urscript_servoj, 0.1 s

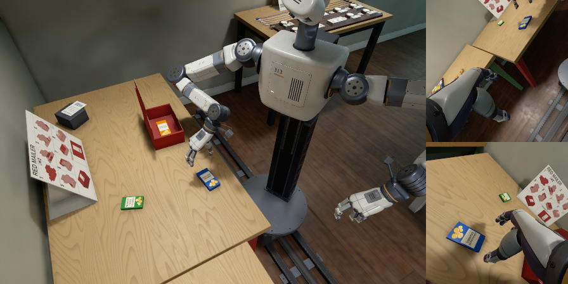R joints 45 55 -72 135 21 -94 92, 424 -210 114, 0 0 -100, 94 -33 0, 86, tips 15 -4 125, 24 97 125, 7 97 125, -10 40 66, -21 39 59. L joints 39 107 -61 120 125 -38 -55, 368 402 198, 1 0 -100, -65 76 -1, 85, tips 15 4 124, 24 -97 125, 7 -97 125, -10 -41 66, -22 -39 59. Torso joints 751. Base. Camera 1040 347 1041, -55 -44 -71, -61 79 -1
servoj([0.7776, 0.9660, -1.2652, 2.3535, 0.3628, -1.6465, 1.6018]) # right
rq_move(28) # right
set_thumb([0.015, -0.004, 0.125]) # right
set_index([0.024, 0.097, 0.125]) # right
set_middle([0.007, 0.097, 0.125]) # right
set_ring([-0.010, 0.040, 0.066]) # right
set_little([-0.021, 0.039, 0.059]) # right
servoj([0.6777, 1.8723, -1.0588, 2.0981, 2.1729, -0.6576, -0.9531]) # left
rq_move(28) # left
set_thumb([0.015, 0.004, 0.124]) # left
set_index([0.024, -0.097, 0.125]) # left
set_middle([0.007, -0.097, 0.125]) # left
set_ring([-0.010, -0.041, 0.066]) # left
set_little([-0.022, -0.039, 0.059]) # left
set_torso([0.751])
set_base([0.000, 0.000, 0.0000])

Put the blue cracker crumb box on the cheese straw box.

servoj([0.7731, 0.8289, -1.2944, 2.2912, 0.3102, -1.6982, 1.6023]) # right
rq_move(27) # right
set_index([0.024, 0.098, 0.125]) # right
set_little([-0.021, 0.039, 0.058]) # right
servoj([0.6788, 1.8745, -1.0598, 2.1008, 2.1742, -0.6555, -0.9534]) # left
set_index([0.024, -0.096, 0.126]) # left
set_little([-0.021, -0.039, 0.059]) # left
